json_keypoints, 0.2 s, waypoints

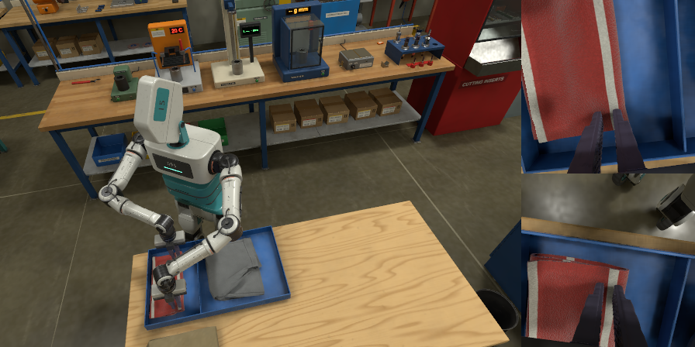R 377 78 44, 2 -3 -100, -58 81 -4, 14. L 573 214 44, 2 -3 -100, -59 81 -3, 15. Base. Camera 925 828 1386, -64 -32 -70, -40 91 -4
{"right": {"points": [374.7, 81.3, 163.5, 387.1, 63.8, 44.2, 367.4, 91.4, 43.0]}, "left": {"points": [570.5, 216.7, 163.9, 562.5, 227.8, 43.4, 583.1, 199.4, 44.5]}, "base": [0.0, 0.0, 0.000]}

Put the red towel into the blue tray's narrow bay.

{"right": {"points": [374.7, 81.3, 160.5, 387.1, 63.8, 41.3, 367.4, 91.4, 40.0]}, "left": {"points": [570.5, 216.7, 160.3, 562.5, 227.8, 39.8, 583.1, 199.4, 40.9]}, "base": [0.1, 0.0, 0.000]}
